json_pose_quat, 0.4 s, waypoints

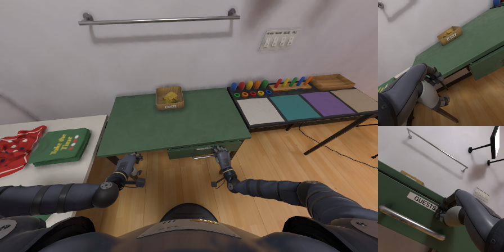R 489 -153 750, 80 29 -52, 52 8 85, 0, tips 15 43 124, 21 53 125, 4 49 124, -12 51 122, -28 53 109. L 351 237 859, 26 -11 -96, -96 -15 -24, 42, tips 15 -18 124, 21 -75 125, 4 -75 125, -13 -76 122, -28 -78 109. Base. Head 0 52. Camera 124 0 1457, 62 0 -79, 0 -100 0
{"right": {"position": [0.489, -0.153, 0.750], "rotation": [0.260, 0.538, 0.686, 0.415], "gripper": 0.000, "thumb": [0.015, 0.043, 0.124], "index": [0.021, 0.053, 0.125], "middle": [0.004, 0.049, 0.124], "ring": [-0.012, 0.051, 0.122], "little": [-0.028, 0.053, 0.109]}, "left": {"position": [0.351, 0.237, 0.859], "rotation": [0.045, -0.744, 0.652, -0.136], "gripper": 0.042, "thumb": [0.015, -0.018, 0.124], "index": [0.021, -0.075, 0.125], "middle": [0.004, -0.075, 0.125], "ring": [-0.013, -0.076, 0.122], "little": [-0.028, -0.078, 0.109]}, "base": [0.000, 0.000, 0.000], "head": [-0.001, 0.907]}

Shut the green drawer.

{"right": {"position": [0.509, -0.150, 0.750], "rotation": [0.259, 0.537, 0.687, 0.415], "thumb": [0.015, 0.047, 0.123], "index": [0.021, 0.052, 0.124], "ring": [-0.012, 0.052, 0.122], "little": [-0.028, 0.054, 0.109]}, "left": {"position": [0.351, 0.238, 0.859], "rotation": [0.044, -0.744, 0.652, -0.136], "index": [0.021, -0.076, 0.125], "middle": [0.004, -0.076, 0.125], "ring": [-0.012, -0.076, 0.121]}, "head": [0.001, 0.907]}
